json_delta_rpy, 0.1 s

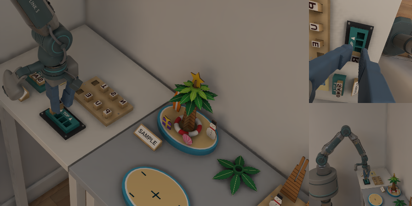R 504 -39 888, 1 0 -100, -99 12 -1, 18. Camera -76 -844 1928, 54 44 -71, 69 -72 9

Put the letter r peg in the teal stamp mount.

{"arm": {"position": {"x": -0.8, "y": -0.4, "z": -6.4}, "rotation": {"roll": 0.0, "pitch": 0.0, "yaw": 0.5}, "grip": 0.00}}
